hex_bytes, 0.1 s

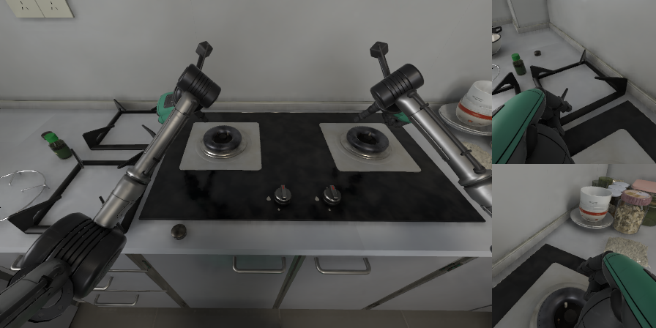R 367 325 508, -5 84 54, 98 -5 18, 71, tips 15 -12 123, 15 106 124, 7 44 74, -10 40 66, -21 39 60. L -174 326 510, 7 84 54, 98 4 -18, 70, tips 15 12 123, 15 -101 125, 7 -44 74, -10 -41 66, -21 -39 59. Base. Head 0 35. Camera 433, 0 71 70, 100 0 0

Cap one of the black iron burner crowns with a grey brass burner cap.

80080080080080080041280080080080080080080080080080080080080080080080080080080080080045C8008008008008008008008008008008008008008008007DA90A7FE800800
